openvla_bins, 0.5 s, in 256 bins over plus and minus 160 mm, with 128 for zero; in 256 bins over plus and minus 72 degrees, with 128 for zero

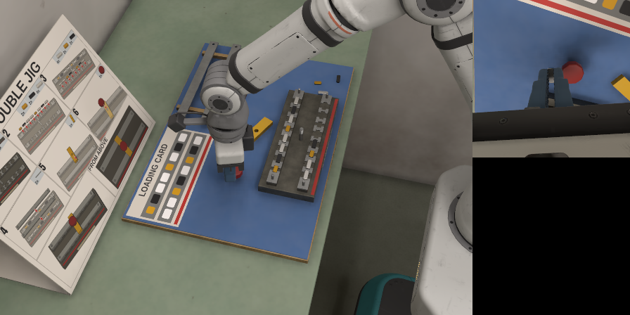R -12 28 1176, 2 63 78, -9 -77 63, 7. Camera 991, -3 -63 -77

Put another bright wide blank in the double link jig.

168 97 131 130 163 171 0
